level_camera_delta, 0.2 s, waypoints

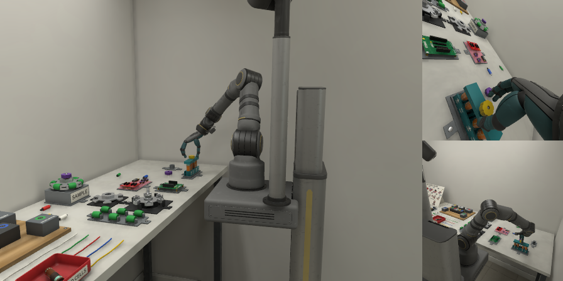R -94 338 1628, 0 100 0, -100 0 -6, 43, tips 13 11 105, 20 67 105, 5 67 105. Base. Camera 436, 0 16 99, 100 0 0

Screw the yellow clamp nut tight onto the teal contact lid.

R502502501500434500499t500500500i500500500m500499500 B500500500
